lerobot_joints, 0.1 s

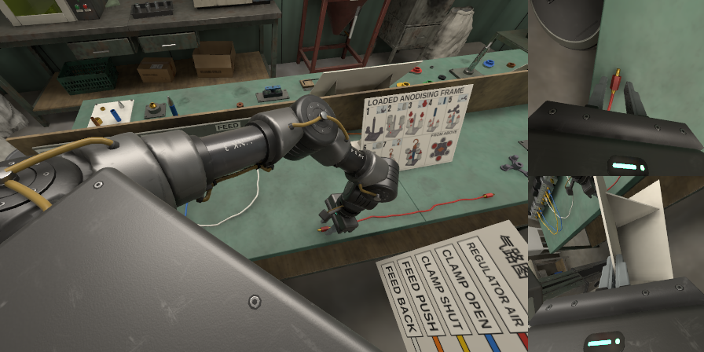R joints 87 93 -83 130 -64 29 104, 330 -375 320, 6 62 -79, 53 -69 -50, 3. L joints 77 -13 -126 59 -67 11 121, 469 21 29, -16 16 -97, 71 71 0, 31. Torso joints 874. Base. Head 33 55. Camera 111 39 739, 48 31 -82, 54 -84 0
{"right_j1.pos": 86.5, "right_j2.pos": 92.7, "right_j3.pos": -83.5, "right_j4.pos": 130.0, "right_j5.pos": -63.5, "right_j6.pos": 28.8, "right_j7.pos": 104.3, "right_grip.pos": 3, "left_j1.pos": 76.6, "left_j2.pos": -13.0, "left_j3.pos": -125.5, "left_j4.pos": 59.1, "left_j5.pos": -66.7, "left_j6.pos": 10.9, "left_j7.pos": 121.1, "left_grip.pos": 28, "t1.pos": 873.6, "forward.pos": 0.0, "left.pos": 0.0, "turn_left.pos": 0.0, "pan.pos": 32.9, "tilt.pos": 55.0}

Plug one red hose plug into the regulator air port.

{"right_j1.pos": 86.5, "right_j2.pos": 92.7, "right_j3.pos": -83.5, "right_j4.pos": 130.0, "right_j5.pos": -63.5, "right_j6.pos": 29.1, "right_j7.pos": 104.4, "right_grip.pos": 0, "left_j1.pos": 74.8, "left_j2.pos": -13.7, "left_j3.pos": -126.6, "left_j4.pos": 56.3, "left_j5.pos": -65.8, "left_j6.pos": 10.9, "left_j7.pos": 119.7, "left_grip.pos": 28, "t1.pos": 873.7, "forward.pos": 0.0, "left.pos": 0.0, "turn_left.pos": 0.0, "pan.pos": 32.8, "tilt.pos": 55.0}
